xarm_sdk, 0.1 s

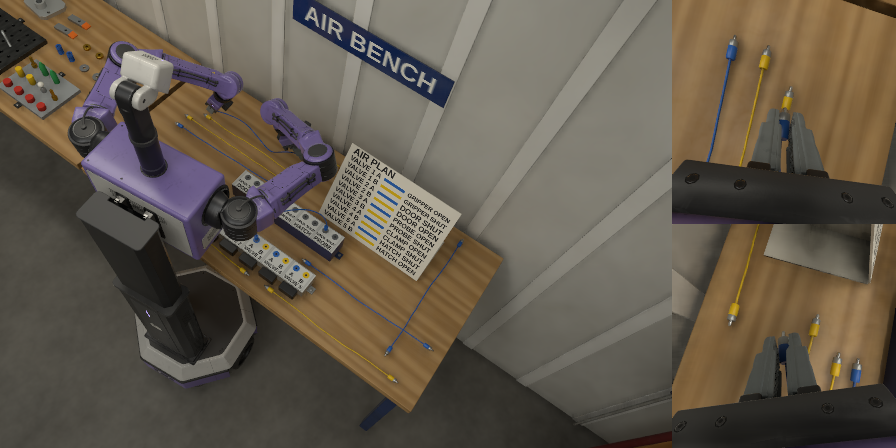R 535 -196 96, 6 -56 -83, -95 -29 13, 13. L 539 197 90, 4 45 -89, 100 -5 2, 13. Base. Camera -483 -680 1657, 46 14 -87, 47 -88 11
right.set_servo_cartesian([534.5, -196.1, 96.4, 171.3, -33.4, -68.4])
right.set_gripper_position(115)
left.set_servo_cartesian([539.2, 197.0, 90.4, 178.9, -27.1, 87.7])
left.set_gripper_position(114)
base.move(0.0, 0.0, 0.0)

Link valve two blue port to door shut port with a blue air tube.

right.set_servo_cartesian([527.7, -197.5, 98.3, 171.1, -28.5, -63.9])
right.set_gripper_position(0)
left.set_servo_cartesian([514.9, 173.2, 91.0, 179.5, -19.9, 88.7])
left.set_gripper_position(0)
